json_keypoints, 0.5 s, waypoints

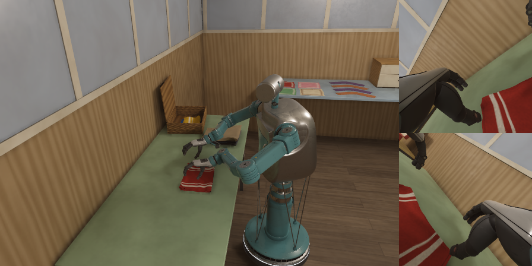R 588 -105 93, 49 7 -87, 85 16 49, 68, tips 15 5 124, 21 88 125, 4 88 125. L 590 131 93, 50 3 -87, -86 -8 -50, 68, tips 15 -6 125, 21 -88 125, 4 -88 125. Base. Camera 623 1562 1040, -5 -90 -43, -100 8 -3
{"right": {"points": [529.0, -112.8, 197.1, 550.2, -111.9, 71.0, 625.4, -97.6, 114.5], "thumb": [14.9, 5.1, 124.1], "index": [21.2, 88.0, 125.2], "middle": [4.3, 88.2, 125.0]}, "left": {"points": [530.0, 128.0, 197.5, 552.0, 127.3, 71.7, 627.5, 134.8, 115.2], "thumb": [15.2, -5.7, 124.7], "index": [21.1, -88.0, 125.4], "middle": [4.0, -88.4, 125.4]}, "base": [0.0, 0.0, 0.000]}

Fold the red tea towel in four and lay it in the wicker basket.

{"right": {"points": [585.3, -87.8, 214.2, 576.3, -98.9, 87.3, 641.8, -44.2, 108.2], "thumb": [14.9, 5.2, 124.1], "index": [21.1, 87.8, 125.1], "middle": [4.3, 88.0, 125.0]}, "left": {"points": [500.1, 98.1, 213.0, 495.0, 86.6, 85.9, 567.1, 130.0, 109.0], "thumb": [15.2, -6.3, 124.7], "index": [21.0, -87.5, 125.3], "middle": [4.1, -87.9, 125.3]}, "base": [-0.2, 0.0, 0.000]}
